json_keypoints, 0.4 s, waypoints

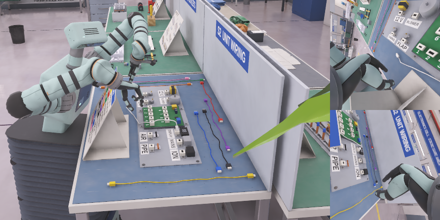R 486 -346 1073, 32 -13 -94, 68 72 14, 17, tips 13 19 104, 12 60 105, 6 36 62. L 338 125 990, -29 -30 -91, 33 -92 20, 16, tips 13 -19 104, 13 -59 106, 5 -36 62. Base. Camera 822 -1626 1660, -16 89 -42, 99 17 -2
{"right": {"points": [447.3, -330.7, 1185.2, 473.5, -359.5, 1070.2, 498.6, -333.0, 1075.2], "thumb": [12.6, 18.6, 104.1], "index": [12.3, 59.6, 105.3], "middle": [5.5, 36.4, 61.9]}, "left": {"points": [372.3, 160.9, 1099.0, 343.9, 108.3, 993.5, 331.9, 141.4, 986.3], "thumb": [12.6, -19.3, 104.2], "index": [12.7, -59.4, 105.7], "middle": [4.9, -36.4, 62.0]}, "base": [0.0, 0.0, 0.000]}

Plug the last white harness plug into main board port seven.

{"right": {"points": [446.6, -330.5, 1185.5, 472.7, -359.6, 1070.5, 498.3, -332.6, 1075.6], "index": [12.2, 59.3, 105.3], "middle": [4.7, 36.4, 61.7]}, "left": {"points": [367.6, 143.1, 1103.4, 345.7, 114.8, 987.5, 325.9, 144.4, 989.5], "thumb": [12.9, -19.0, 104.9], "index": [12.5, -59.2, 105.6], "middle": [4.9, -36.1, 62.1]}, "base": [0.0, 0.0, 0.001]}
